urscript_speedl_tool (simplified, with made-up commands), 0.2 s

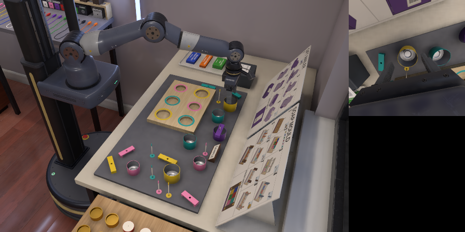R 258 884 1120, 5 100 -2, -38 0 -92, 76. Base. Camera 971, 0 67 74, 100 0 0

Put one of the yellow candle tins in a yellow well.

speedl(in_tool([-0.004, 0.006, 0.037, 0.00, 0.00, 0.00]), a=5)
rq_move(79)
set_base([0.000, 0.000, 0.00])
